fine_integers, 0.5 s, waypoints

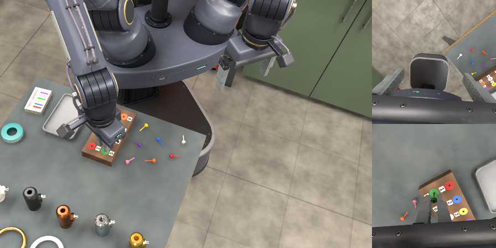R 397 -343 61, -1 6 -100, -94 -34 -1, 10. L 445 -24 233, 0 0 -100, 0 -100 0, 110. Camera 926 -520 972, -46 35 -82, 44 89 13
39673,-34337,6050,-25376,17839,635,1033,44520,-2428,23314,-31400,-9,25,11000

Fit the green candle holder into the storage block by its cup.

39644,-34332,4908,-25375,17836,628,799,44529,-2432,23309,-31409,-9,10,11000
